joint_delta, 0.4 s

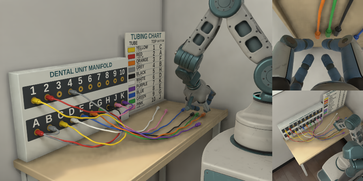R joints 86 -95 28 129 49 21 33, 374 -359 877, 3 -71 -71, 73 -47 50, 32, tips 0 -26 158, 26 0 158, 0 26 157, -25 0 157. Torso joints 562. Camera -70 745 1212, 58 -79 -23, -81 -59 -1

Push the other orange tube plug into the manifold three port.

R489496544496492487546477t500513500i489500500m500491500r509500500
